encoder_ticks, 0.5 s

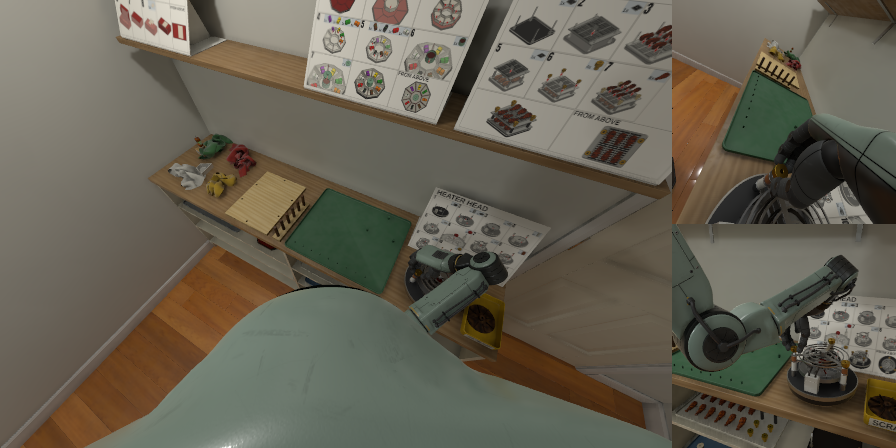R joints 63 16 93 39 -110 -83, 388 -346 1020, 0 0 -100, 83 55 0, 17, tips 20 38 148, 31 75 150, 8 74 149, -14 51 67. Torso joints 839. Base. Camera 101 -7 1807, 56 -5 -83, -10 -100 0
2768,2229,3112,2495,802,1101,17,20,38,148,31,75,150,8,74,149,-14,51,67,839,0,0,2048

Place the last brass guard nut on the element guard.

2767,2227,3103,2491,810,1092,2,20,50,145,30,68,148,8,69,147,-14,51,67,839,0,0,2048
